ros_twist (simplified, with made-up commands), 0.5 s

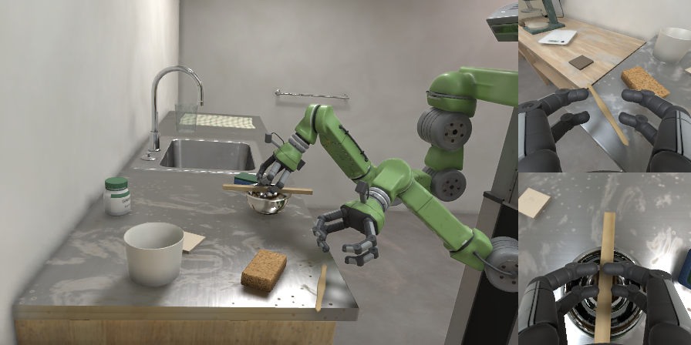R 597 -272 74, 57 -8 -82, -14 -99 0, 5, tips 18 -15 127, 18 5 126, -18 16 130, -18 -15 130. L 553 105 71, 77 43 -47, 49 -87 0, 41, tips 18 29 131, 18 -28 131, -18 -28 131, -18 28 130. Camera 914 738 454, -28 -91 -30, -96 26 8

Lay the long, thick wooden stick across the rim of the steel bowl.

right_twist: {linear: {x: -0.001, y: 0.000, z: 0.002}, angular: {x: 0.00, y: 0.00, z: 0.00}}
right_gripper: {position: 0.036}
right_thumb: {thumb_x: 0.000, thumb_y: -0.022, thumb_z: 0.006}
right_index: {index_x: 0.000, index_y: 0.043, index_z: 0.010}
right_middle: {middle_x: 0.000, middle_y: 0.045, middle_z: 0.014}
right_ring: {ring_x: 0.000, ring_y: -0.043, ring_z: 0.013}
left_twist: {linear: {x: 0.000, y: 0.000, z: 0.000}, angular: {x: 0.00, y: 0.00, z: 0.00}}
left_gripper: {position: 0.041}
left_thumb: {thumb_x: 0.000, thumb_y: 0.000, thumb_z: 0.000}
left_index: {index_x: 0.000, index_y: 0.000, index_z: 0.000}
left_middle: {middle_x: 0.000, middle_y: 0.000, middle_z: 0.000}
left_ring: {ring_x: 0.000, ring_y: 0.000, ring_z: 0.000}
